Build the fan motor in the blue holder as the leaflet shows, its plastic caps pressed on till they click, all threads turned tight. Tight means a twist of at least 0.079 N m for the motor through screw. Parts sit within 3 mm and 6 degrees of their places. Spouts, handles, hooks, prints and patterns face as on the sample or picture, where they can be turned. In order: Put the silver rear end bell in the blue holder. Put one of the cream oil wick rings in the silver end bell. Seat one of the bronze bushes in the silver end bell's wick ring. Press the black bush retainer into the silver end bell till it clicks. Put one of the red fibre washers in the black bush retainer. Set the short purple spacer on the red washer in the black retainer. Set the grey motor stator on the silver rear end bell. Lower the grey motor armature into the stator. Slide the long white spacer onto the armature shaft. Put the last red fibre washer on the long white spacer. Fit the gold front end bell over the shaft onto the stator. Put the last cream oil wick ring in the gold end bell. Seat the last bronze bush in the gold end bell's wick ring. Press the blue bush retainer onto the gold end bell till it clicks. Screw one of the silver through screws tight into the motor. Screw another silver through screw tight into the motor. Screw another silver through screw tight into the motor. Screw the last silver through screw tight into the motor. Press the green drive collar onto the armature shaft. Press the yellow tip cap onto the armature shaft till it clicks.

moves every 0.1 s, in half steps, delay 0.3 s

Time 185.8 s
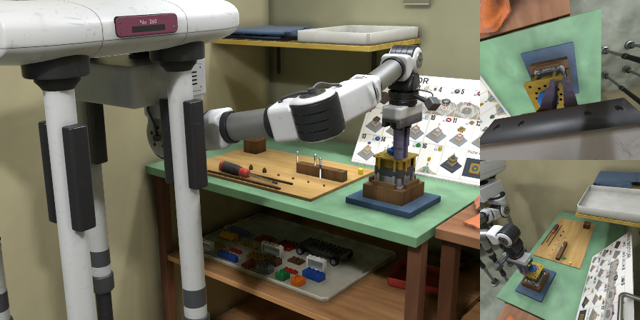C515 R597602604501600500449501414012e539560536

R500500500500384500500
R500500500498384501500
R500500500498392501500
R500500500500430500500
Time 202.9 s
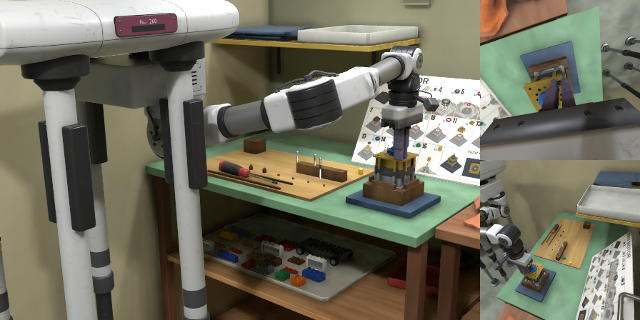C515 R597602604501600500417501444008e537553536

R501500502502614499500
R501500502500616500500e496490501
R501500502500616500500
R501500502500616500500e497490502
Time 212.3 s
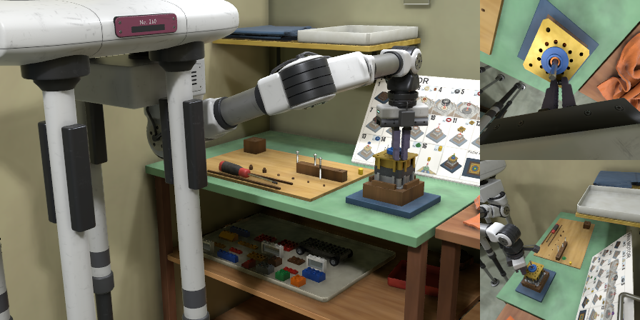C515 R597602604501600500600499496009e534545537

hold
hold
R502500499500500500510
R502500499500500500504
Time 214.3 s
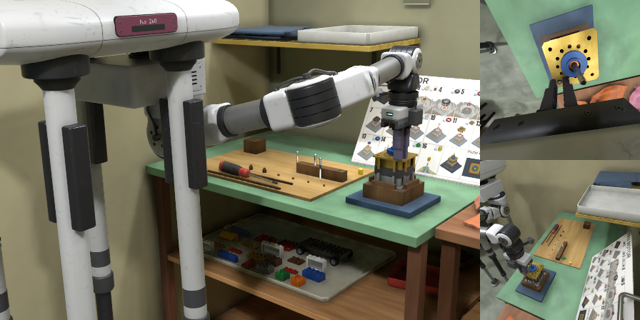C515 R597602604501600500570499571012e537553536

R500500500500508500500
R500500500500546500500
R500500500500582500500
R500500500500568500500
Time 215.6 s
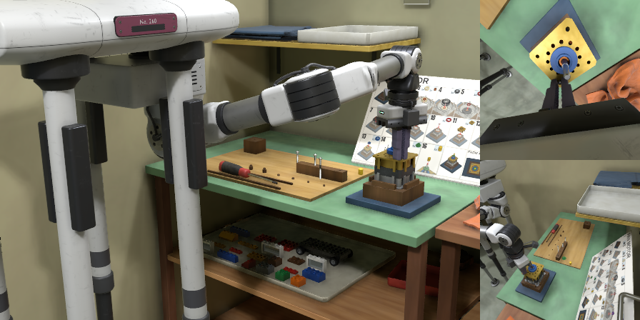C515 R597602604501600500593499537010e536551536

R500458500
R500432500
R497418502500498500500
R488418514500486500500
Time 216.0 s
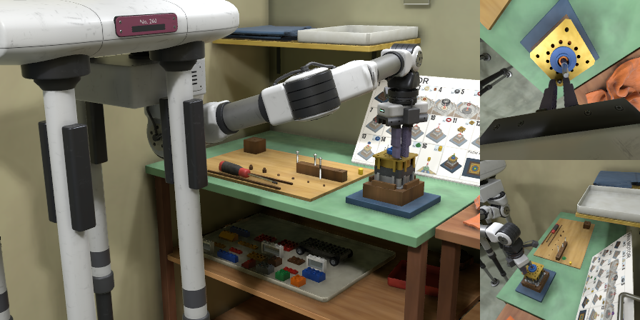C515 R597598604501600500593499537014e536549537

R478436530500468500508
R467464548500440500500
R460486559500418500500
R454502565500404500500
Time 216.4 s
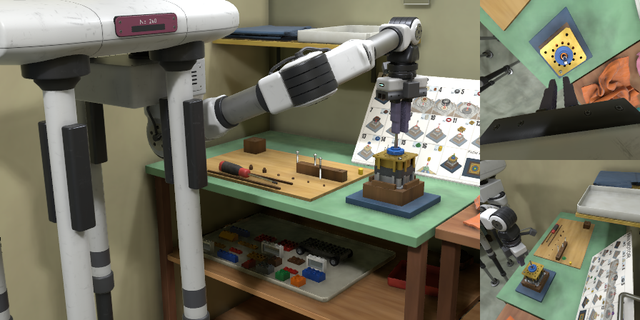C515 R595583607501600500589499546014e535542540

R454510565500402500500e525528523
R456520564501402502500
R458528560500404503500
R458534557498404501500
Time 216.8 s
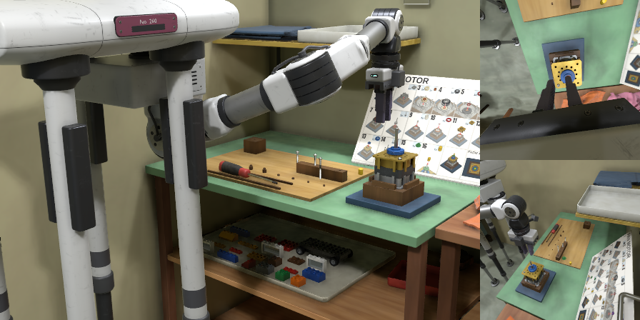C515 R586582619501600500547499588022e538545544

R460538556500404500500
R461540558501402502500e518514527
R463540556501402502500e515510526
R460540556500402500500e518514534
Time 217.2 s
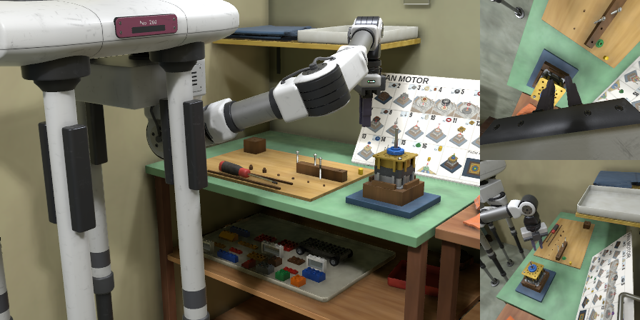C515 R579587629500600500490500600022e543550548

R461542555500404500500
R461540558500404500500
R461540558501404502500
R460540556501402502500
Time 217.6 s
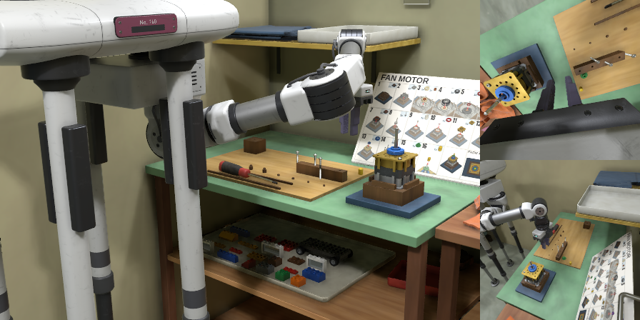C515 R570597642500600500424500565022e547555556

R461540555500404500500
R463538554500408500500
R467536548500418500500
R476534534501444502500
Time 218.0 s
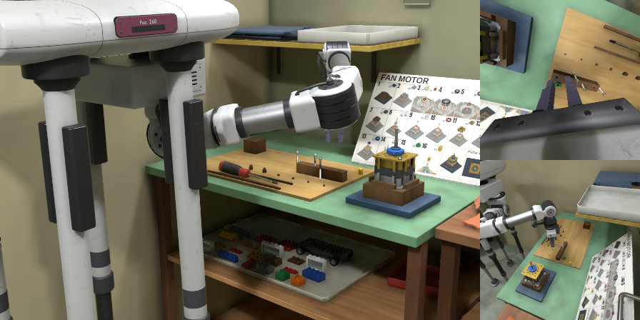C515 R563604652500600500401500512022e551560562

R484528522501470502500
R493518510
hold
R502500499502500499500
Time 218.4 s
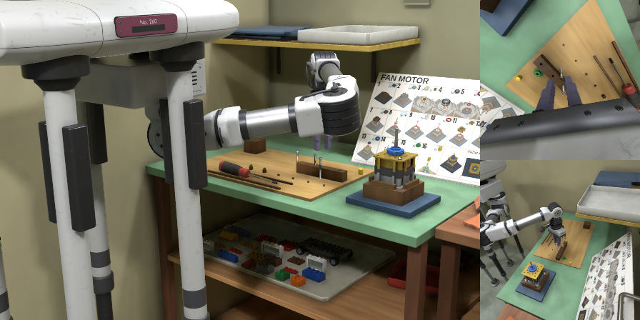C515 R557611660500600500406500465022e554565570

hold
hold
R500514500
R499524498
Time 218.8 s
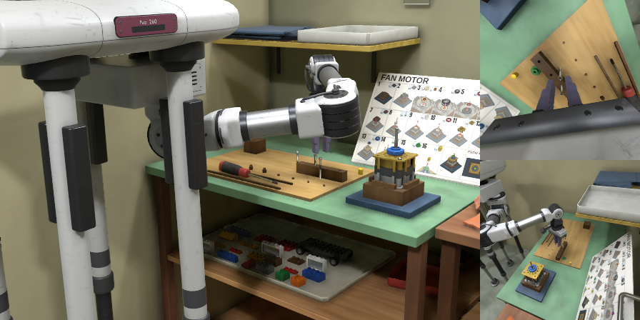C515 R556612661500600500408500462022e554567571

R499528498
R499518498500500500478
R500510500
R500504500
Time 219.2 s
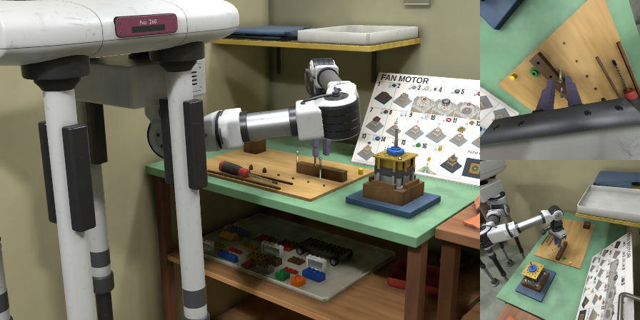C515 R556615661500600501408500462022e554568571

hold
hold
hold
R500498500
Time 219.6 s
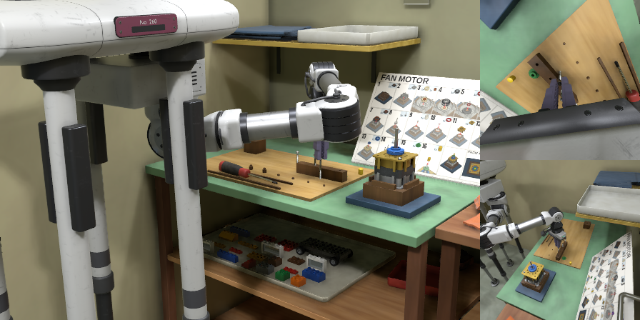C515 R556617661500600501408500462008e554569570

R500484500
R502464499500498500500
R511440489500482500500
R526426478500460500500e489448486
R548426458500430500500e486452468
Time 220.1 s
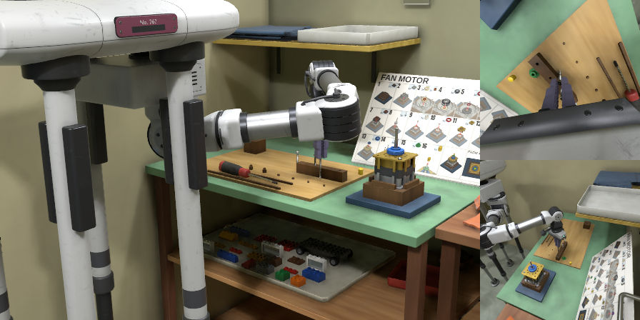C515 R556614661500600500408500461008e554567570

R565434440500406500500
R574442433498394501500e485480458
R574444433500392500500e482470461
R574440433499392498500e485474471
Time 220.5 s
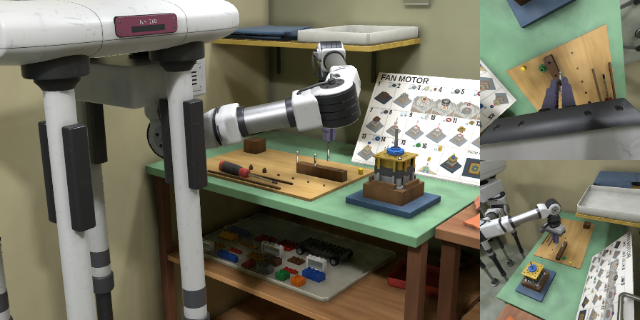C515 R563601655500600500426500433008e552560567

R576440431500390500500e488484474
R577448433500390500500e480460477
R574454435500396500500e476448478
R566468439500408497500e485470484
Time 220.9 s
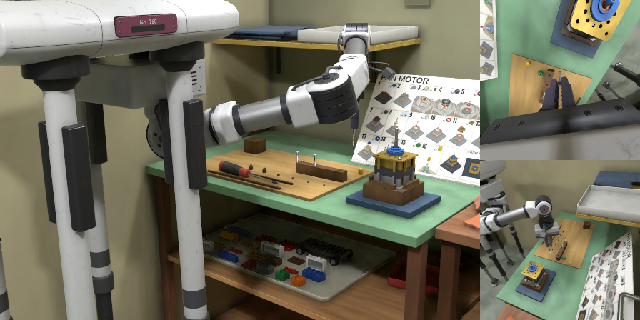C515 R578590642500600500490500400008e549556559

R558488448502422499500e497504487
R540512464500446500500e503516490
R521524481500470500500
R508522494
